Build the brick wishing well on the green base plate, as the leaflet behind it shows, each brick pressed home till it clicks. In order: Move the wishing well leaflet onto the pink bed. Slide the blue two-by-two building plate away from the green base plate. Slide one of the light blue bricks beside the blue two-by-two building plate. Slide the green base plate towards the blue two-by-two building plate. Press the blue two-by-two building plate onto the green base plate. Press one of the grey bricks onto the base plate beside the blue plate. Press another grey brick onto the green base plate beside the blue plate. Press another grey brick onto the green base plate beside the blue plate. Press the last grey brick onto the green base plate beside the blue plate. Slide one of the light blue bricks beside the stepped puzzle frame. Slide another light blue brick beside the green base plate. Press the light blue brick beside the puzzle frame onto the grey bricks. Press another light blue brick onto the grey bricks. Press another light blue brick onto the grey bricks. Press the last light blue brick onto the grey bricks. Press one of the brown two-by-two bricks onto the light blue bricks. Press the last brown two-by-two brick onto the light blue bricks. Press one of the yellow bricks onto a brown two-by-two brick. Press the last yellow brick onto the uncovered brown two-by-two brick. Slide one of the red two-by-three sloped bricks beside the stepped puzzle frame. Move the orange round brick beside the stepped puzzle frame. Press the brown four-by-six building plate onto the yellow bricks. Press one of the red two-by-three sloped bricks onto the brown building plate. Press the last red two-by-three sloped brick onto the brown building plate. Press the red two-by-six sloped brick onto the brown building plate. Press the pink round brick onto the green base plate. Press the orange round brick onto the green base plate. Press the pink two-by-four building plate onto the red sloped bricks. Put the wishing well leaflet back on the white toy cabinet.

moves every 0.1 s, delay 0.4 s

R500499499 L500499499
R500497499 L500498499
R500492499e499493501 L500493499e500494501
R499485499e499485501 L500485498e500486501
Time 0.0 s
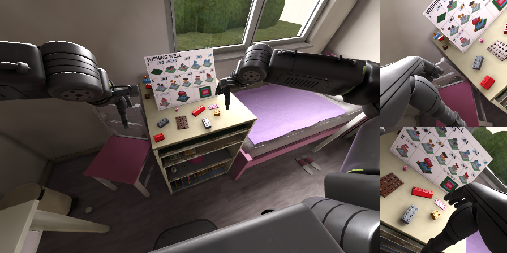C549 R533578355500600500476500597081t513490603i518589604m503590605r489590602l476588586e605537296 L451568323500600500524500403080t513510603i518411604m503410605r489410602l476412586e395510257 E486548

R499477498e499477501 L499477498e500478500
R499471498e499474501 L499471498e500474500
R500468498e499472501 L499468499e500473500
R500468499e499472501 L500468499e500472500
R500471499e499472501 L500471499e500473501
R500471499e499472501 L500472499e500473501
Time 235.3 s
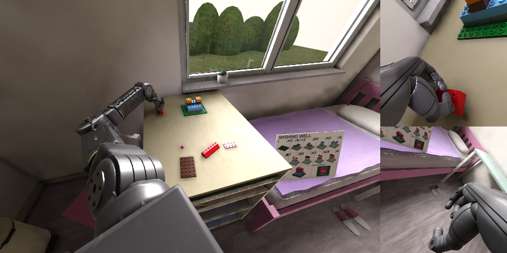C542 R642604185500600500573500568022t514515590i513563592m505537562r492534555l482533550e569564120 L454615420500600500461500408001t515472591i516455592m505463557r492466551l482466546e422575328 E555541

L511506496500521500500t501493497m500499498r500499498l500499499
L505505497500511500500l500499499
Lt501494497i501505497
Lt500496498i501504498
Li501503498m500501501r500501501l500501501
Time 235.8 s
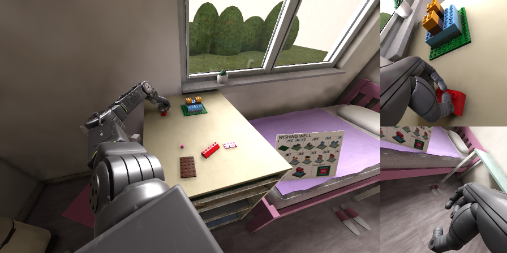C542 R642604185500600500573500568022t514515590i513563592m505537562r492534555l482533550e569564120 L461617418500600499421500438001t514473591i516455592m505462555r492464549l482466544e427573333 E555541

Lm500501502r500501502l500501502
Lm500501503
Lt500497499i500502499m500500501
L500498499t500499500i500501500m500500499r500500499l500500499
L499495500t500501500i500499500
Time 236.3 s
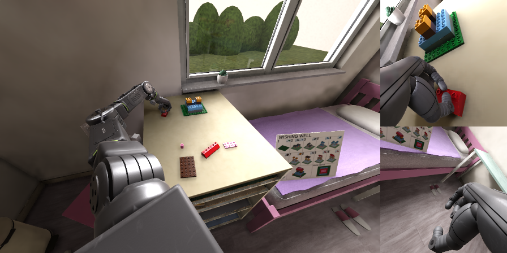C542 R642604185500600500573500568022t514515590i513563592m505537562r492534555l482533550e569564120 L462618418500600499418500443001t514472591i516455592m505463554r492464548l482465544e428571334 E555541

L498486501500497499500t500502500
L496476504499493497500t500503500i500497500
L492466508496484494500t500507501i499491500m500500503r500500502l501501502
L488461512494475491500t499510500i498486499m500500505r500500503l501502502
L485461515493468488500t499512500i498484499m500500505r500501503l501501504
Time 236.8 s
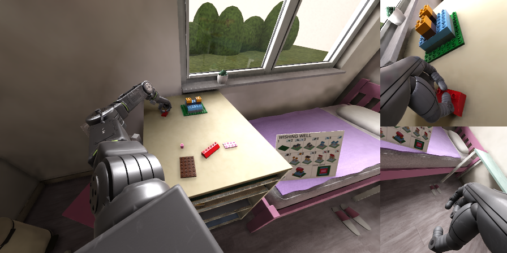C542 R642604185500600500573500568022t514515590i513563592m505537562r492534555l482533550e569564120 L462617418500600499418499443001t514472591i516455592m505463555r492465549l481466544e428571334 E555541

L484465516494466487500t499509500m500500504r500500502
L483469517496465486500t500503500m500500503r500500502
L483473518497465486500l500500502
L482477518498465486500t500499499r500500502
L482480518499465485500e495499495
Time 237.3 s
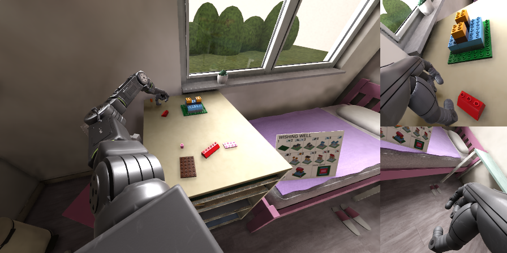C542 R642604185500600500573500568022t514515590i513563592m505537562r492534555l482533550e569564120 L458602422513599494440503420021t513485591i514438591m505463560r492465552l482468547e428569335 E555541

L481483518501465486500l500500501
L481486519503465486500r500501501
L480488519505465486500
L481489520506465486500
L480491520508465487500r500500501
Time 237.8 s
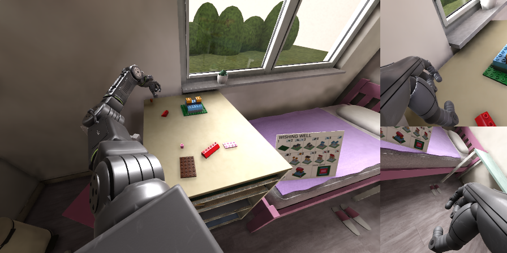C542 R642604185500600500573500568022t514515590i513563592m505537562r492534555l482533550e569564120 L452592431535594502489507401024t513486590i514435591m505463562r492465554l482467549e427568334 E555541

L480492521509465488500
L479495523510465489500
L479496525511465489500
L478500527511465490500
L477504529512466492500
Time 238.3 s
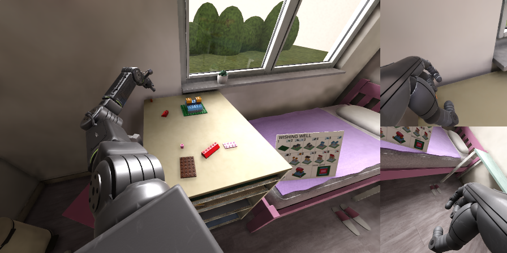C542 R642604185500600500573500568022t514515590i513563592m505537562r492534555l482533550e569564120 L443587440545584531542511410024t513486590i514435591m505463562r492466555l482467550e426570333 E555541

L478508527511470494500
L479507523509476497500
L484502515506485499500
hold
hold
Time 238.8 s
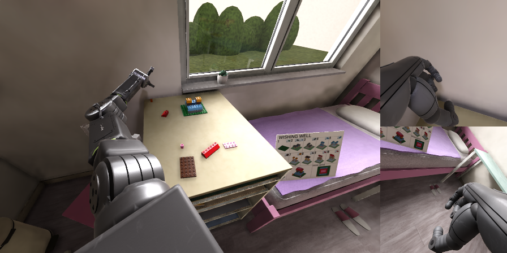C542 R642604185500600500573500568022t514515590i513563592m505537562r492534555l482533550e569564120 L434587453533570563582512444024t513486590i514435591m505463562r492466556l482467550e429566336 E555541

hold
hold
hold
R500504499e500504500 L500503499e498507499
R500511499e500512500 L499511499e498515499
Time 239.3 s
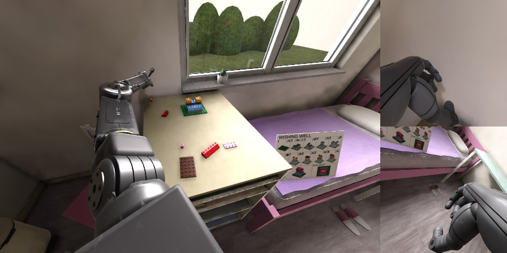C542 R642604185500600500573500568022t514515590i513563592m505537562r492534555l482533550e569564120 L429588459523565573590514460024t513486590i514435591m505463562r492466556l482467550e439554343 E555541

R499520499e500520500 L499520499e499523499
R499528499e500525500 L499528499e500525500
R499531499e500526500 L499530499e501525501
R500529499e500525500 L500528499e501524501
R500526499e500524500 L500525499e500524500
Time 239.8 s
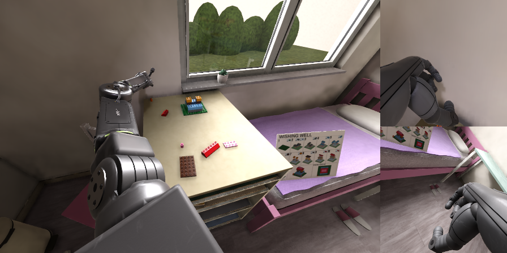C542 R642605185500600500573500568022t514515590i513563592m505537562r492534555l482533550e569563120 L429588459522565572590514460024t513486590i514435591m505463562r492466556l482467550e439553343 E555541

R499523499e500524500 L500522499e500524500
R499523499e500524500 L499522499e500524500
R499523499e500524500 L499522499e500524500
R500523499e500524500 L499523499e500524500
R500519499e500524500 L500519499e498524499
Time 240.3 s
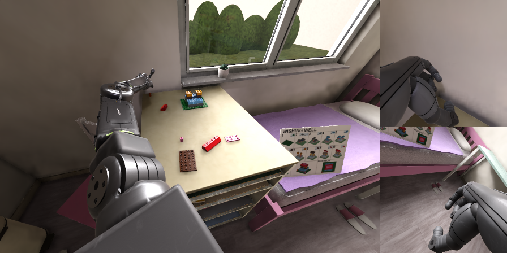C542 R642606185500600500573500568022t514515590i513563592m505537562r492534555l482533550e569563120 L429590459522565573590514460024t513486590i514435591m505463562r492466556l482467550e439553343 E555541

R500512499e500519500 L500511499e498519499
R499505499 L499504499e498511499
L499500499501500499500e500504499
hold
hold
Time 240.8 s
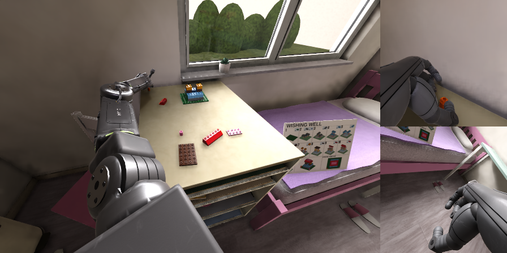C542 R642606184500600500573500568022t514515590i513563592m505537562r492534555l482533550e569563120 L429589459522565573590514460024t513486590i514435591m505463562r492466556l482467550e439553343 E555541

hold
L498507502500500500500t500499500i500502500
L497513504t500496500i500505500
L498516504499500501500
L499514502i500504500
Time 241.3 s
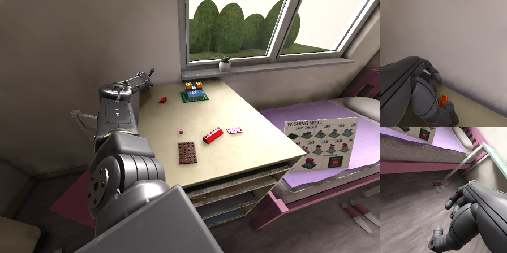C542 R642605185500600500573500568022t514515590i513563592m505537562r492534555l482533550e569564120 L429588459523565573590514460024t513486590i514435591m505463562r492466556l482467550e438555343 E555541

L500510500t500498500
Re501500500 L499506499e506500503
Lt500501500i500501500e504499501
Lt501498499i501504499m500500499r500500499l500500499
Lt501500500i500501500m500500501l501500500
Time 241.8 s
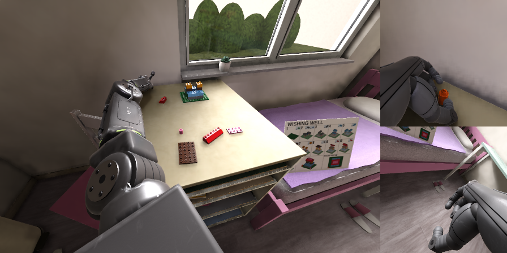C542 R642605184500600500573500568022t514515590i513563592m505537562r492534555l482533550e569564120 L428594460522565572590514459017t513482590i514440591m505463562r492466556l482467550e444554345 E555541

Lt500496499i500503499m500500499l500500499
Lt500500501i500498501m500500501r500500501l500500501
L500500499t500498501i500502501
L500501500t500496501i500504501
L500502500t501496500
L500501500t501496500i501505500
Li501505500
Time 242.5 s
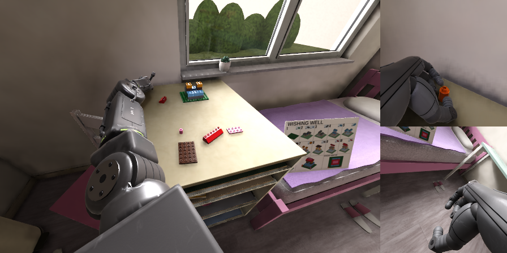C542 R642604185500600500573500568022t514515590i513563592m505537562r492534555l482533550e569564120 L428595460522565572590514460013t514479590i514444591m505463562r492466555l482467549e446554346 E555541

Lt500498500i501505500
Lt500501499i500502499
Lt500497498i501504497m500500498r500500498l500500499
Lt500495497i501505496m500500497l501500498
L500497499i500504498r500500497
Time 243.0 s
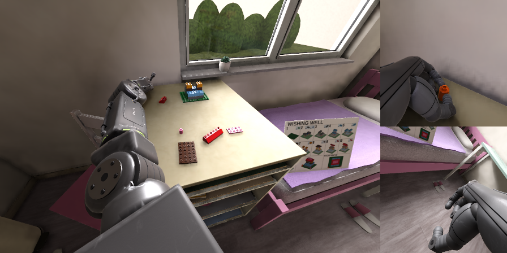C542 R642604185500600500573500568022t514515590i513563592m505537562r492534555l482533550e569564120 L428595461522565572590514460007t515475591i515448592m505464562r492466556l482467550e447554346 E555541

L499494498t500494498i500505498m500500497l501500498
L497490495m500500497r500500498l501500498
L500488492t500497499i500503499r500500498l500500498
L502491493m500500497r500500498l500500498
Lt501497499r500500498l500500498
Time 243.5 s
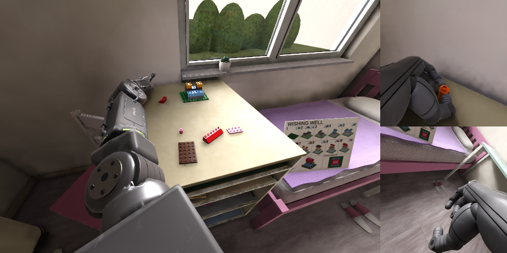C542 R642604185500600500573500568022t514515590i513563592m505537562r492534555l482533550e569564120 L429595461522566572590514460005t515475590i516451591m505463560r492466554l482467549e447554346 E555541

Li501504499r500500498
hold
hold
hold
hold
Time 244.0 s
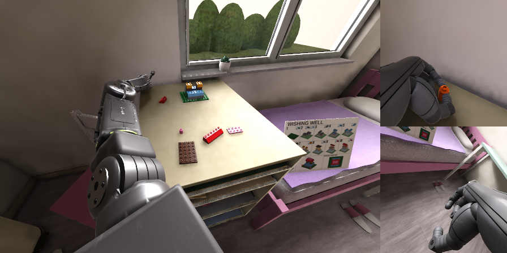C542 R642604185500600500573500568022t514515590i513563592m505537562r492534555l482533550e569564120 L429592459522565572590514460005t514475590i515450591m506463556r492466551l483467546e441553344 E555541

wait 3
R500498499 L499497499e501497500
R500492499e500492500 L499491499e500490500
R500484499e500484500 L499482499e500482500
R499475499e500475500 L499474499e499474499
R499469499e500471500 L499468498e498471499
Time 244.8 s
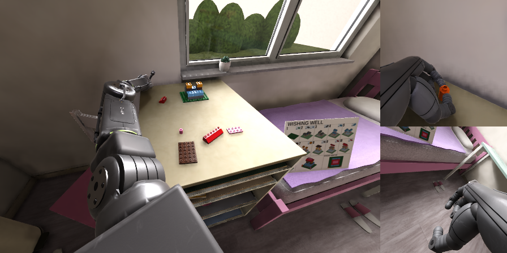C542 R642604185500600500573500568022t514515590i513563592m505537562r492534555l482533550e569564120 L429592459522565572590514460005t515475590i516450592m506463555r492466550l483467545e440553344 E555541

R499465499e501469500 L500465498e497470498
R500468499e501472500 L500467499e497472499
R500471499e500473500 L500470499e499473499
R500471499e500472500 L499471499e499473500
R499472499e500471500 L499471499e500472500
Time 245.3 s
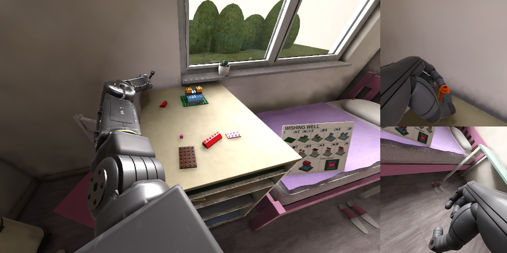C542 R642604184500600500573500568022t514515590i513563592m505537562r492534555l482533550e569564120 L429592459522565572590514460005t515475590i516450592m506463555r492466550l483467545e440553344 E555541

R499476499e500472500 L499475499e501472501
R499484499e500478500 L499483499e503477501
R500492499 L500491499e503486501
Le501495500
hold
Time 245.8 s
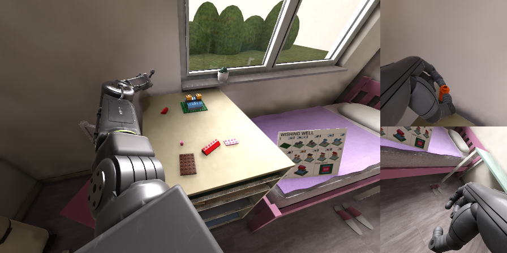C542 R642603184500600500573500568022t514515590i513563592m505537562r492534555l482533550e569565120 L429590459522565572590514460005t515475590i516450592m506463555r492466550l483467545e440554343 E555541

hold
hold
L497497493
L504494489
L509491485500501499500
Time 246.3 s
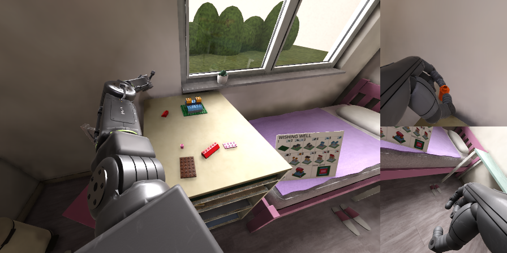C542 R642605184500600500573500568022t514515590i513563592m505537562r492534555l482533550e569564120 L429592459522565572590514460005t515475590i516450592m506463555r492466550l483467545e440553344 E555541

L514490477t501496498i501505497m500499499r499499499l500499499e478560478
L515489461501500499500t501495498
L515491446t501494498i501506497m500499498r500499499
L515496436502499499500t501493497r500499499l500499499
L516506434t501492497i501507496e480548456
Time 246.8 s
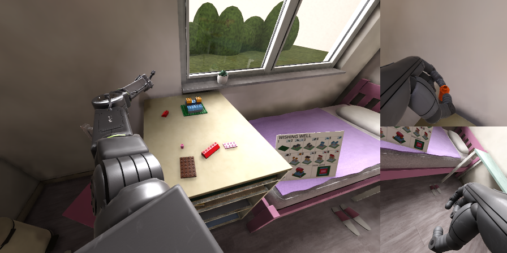C542 R642604184500600500573500568022t514515590i513563592m505537562r492534555l482533550e569564120 L431591455523566572590513459005t515475590i516450592m506463555r492466550l483467545e434561340 E555541

L517518436501500498500i501508496r500499499e483542456
L518529440500500498500t501491497i501509496r500499499l500499499e487537456
L517539446500500498500t501491496e491535457
L515548453499500498500e495531459
L513555462e499529461
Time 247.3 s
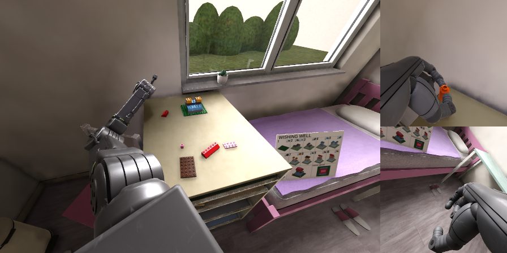C542 R642604185500600500573500568022t514515590i513563592m505537562r492534555l482533550e569564120 L439590432524565573590513459005t515474590i516451591m506462553r492465548l482466543e424586325 E555541

L510554471499501498500e502524468
L507547481t500492497i501507497e503519476
L503534489t500495498i500505498e503512484
L501521495t500496498i500504498l500500501e502507492
L500510498m500500501e501503496
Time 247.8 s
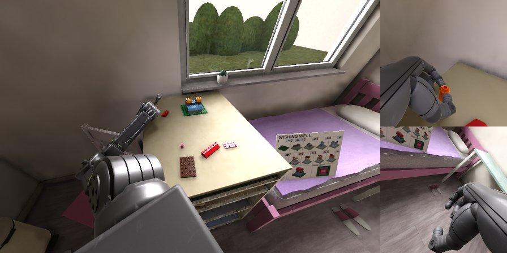C542 R642604185500600500573500568022t514515590i513563592m505537562r492534555l482533550e569564120 L445609412525564573591511460005t515475591i516451592m506462553r492464547l482465543e421601307 E555541

Lr500500501l501501501e500501499
Lt501495498
Lt501494498i501506497
Lr500500499
Lt500492497i501507496m500500499l500499499
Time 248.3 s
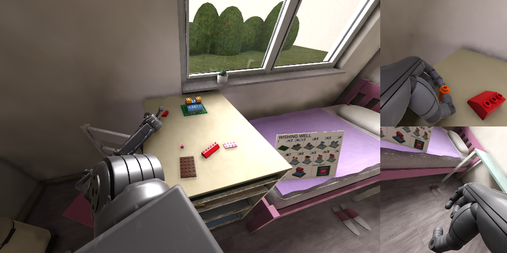C542 R642604185500600500573500568022t514515590i513563592m505537562r492534555l482533550e569564120 L447620408526564572591510459005t515475591i515451592m506462553r492464547l482465543e422607300 E555541

R495497503500498500500 Lt500496498i500504498
R487494509500495500500 Lt501500500i500500501m500500501r500500501l500500501
R474491518500488500500 Lt500501500i500499500m500500501r500500501l500501501
R462490527500479500500 L499499500t500502500i500498500
R454491533500471500500 L500492500t500503500i500498499
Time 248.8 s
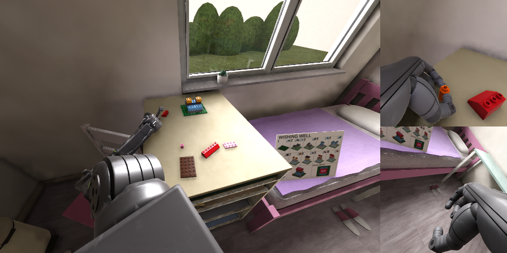C542 R642604185500600500573500568022t514515590i513563592m505537562r492534555l482533550e569564120 L447620408526564572591510459005t515475591i515451592m506462553r492464548l482465543e422606300 E555541

R451494535500466500500 L500482499t500503500i500497500
R452498534500463501500 L506468497499504501500t499508501i499491500m500501503r500501502l500500501e492488506
R455500532501462501500 L514455494496510502500t498508500i498489500m500501505r500501504e486479510
R457502530501462501500 L523447491493518504500t499505499m500500505l500501504e483471513
R457504530501462501500 L532445488491524505500t499501499m500500505r499500503e484468516
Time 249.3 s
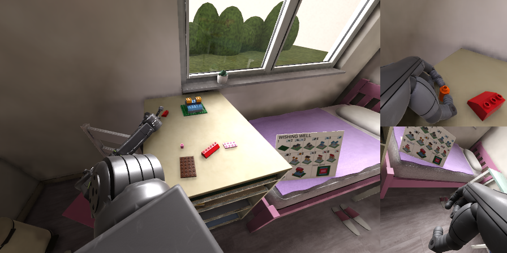C542 R629601194501600499553500585022t514515590i513563592m505537562r492534555l482533550e568564120 L447619408526564572591509459009t515477591i515448592m506462554r492464548l482466544e422606300 E555541

R457507530501462501500 L539448486489529507500e486466518
R456511531500462501500 L544453484489533509500r500500502e490467521
R455516532500462501500 L547459484489535510500l500500501e495468524
R454522533500464501500 L548465483490535511500m500500501l500500501e496464525
R458525529501469501500 L549470483491535512500r500501501l500500501e498461526
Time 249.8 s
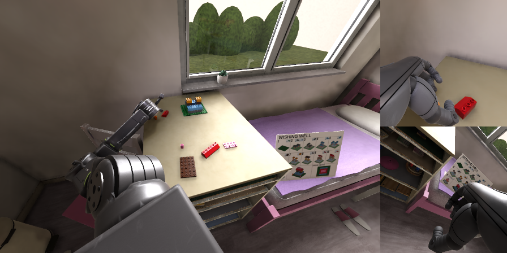C542 R610602208501600500500500600022t514515590i513563592m505537562r492534555l482533550e573562122 L455600404537571560579509440022t514485590i513437592m506463561r492465553l482467548e417598305 E555541

R467526523501476500500 L549475482492535513500e503464527
R478521514501485500500 L550478482494536514500l501500501e508468528
R488512507 L550481481496536514500
R495504502501497501500 L551484481497535515500
L552486480498535515500
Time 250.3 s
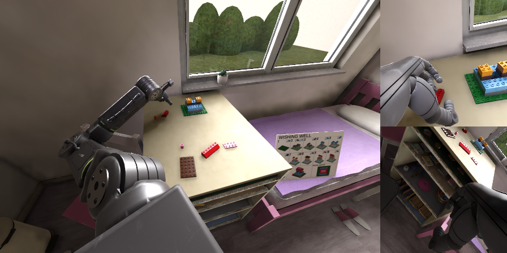C542 R591610222500600499451501587022t514515590i513563592m505537562r492534555l482533550e586555131 L476584396545585526539507408022t514484590i513437592m505463562r492466555l482467549e414582315 E555541

L554489479500535515500
L557491478501535515500
L559494477503534514500
L561497475504534514500
L562501474505532512500
